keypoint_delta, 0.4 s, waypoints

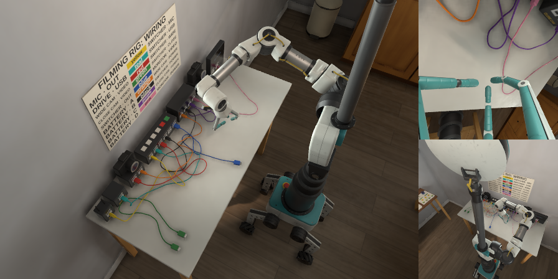R 104 1287 930, 25 91 32, 57 -41 72, 24, tips 0 -29 167, 12 6 199, -12 6 199. Base. Camera 1367, 0 85 53, 100 0 0

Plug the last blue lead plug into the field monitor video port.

R486506398512504468548501428t500500500i500499500m499500500 B500500500
